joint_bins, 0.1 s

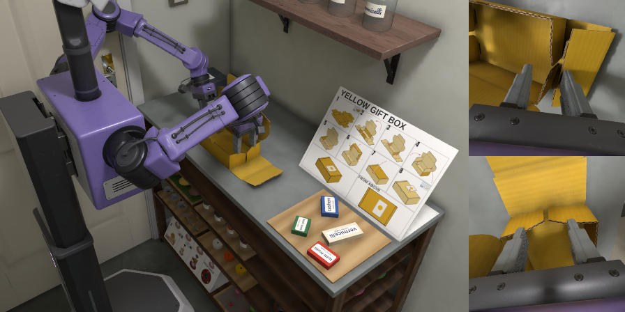R joints 124 20 44 97 -37 -63 -21, 501 -81 72, 0 9 -100, -100 -2 0, 56. L joints 122 41 44 104 -35 -54 52, 498 128 77, 1 -40 -92, -1 92 -40, 41. Torso joints 729. Base. Camera -229 -1040 980, 46 64 -62, 82 -58 1

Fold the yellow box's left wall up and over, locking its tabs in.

128 128 128 128 128 128 128 153 131 118 124 127 124 128 136 110 128 128 128 128
